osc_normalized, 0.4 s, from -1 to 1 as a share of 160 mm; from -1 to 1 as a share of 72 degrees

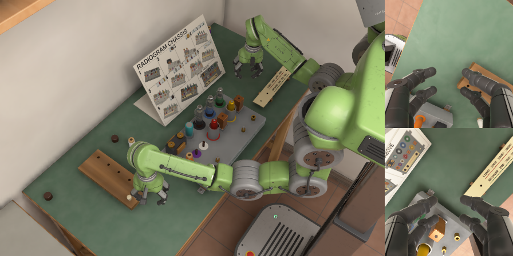R 503 -238 178, 7 -6 -100, -78 -63 -2, 36, tips 19 -26 147, 18 26 147, -18 26 147, -18 -26 147. L 463 416 147, -1 0 -100, 88 48 -1, 42, tips 18 29 147, 18 -29 147, -18 -29 146, -18 28 147. Base. Camera 11 806 1341, 35 -47 -81, -80 -60 1

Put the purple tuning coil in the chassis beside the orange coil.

[0.049, -0.511, -0.131, -0.013, -0.010, 0.017, 0.42, 0.000, 0.000, 0.000, 0.000, 0.000, 0.000, 0.000, 0.000, 0.000, 0.000, 0.000, 0.000, 0.000, -0.002, 0.001, 0.000, 0.000, 0.000, 0.33, 0.000, 0.000, 0.000, 0.000, 0.000, 0.000, 0.000, 0.000, 0.000, 0.000, 0.000, 0.000, 0.000, 0.000, 0.000]
